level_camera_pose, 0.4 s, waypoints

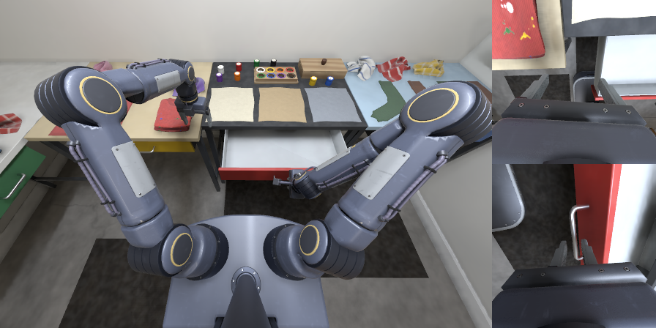R 199 684 300, 0 91 42, 1 -42 91, 28. L -210 527 519, 0 100 0, 99 0 -12, 98. Base. Head 0 60. Camera 1427, 0 86 51, 100 0 0
R550671325500591542501458591028 L448632380500600500599500488098 B500500500 E500500

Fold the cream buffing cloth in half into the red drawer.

R549661326501592539501461592032 L451633383500600500595500469089
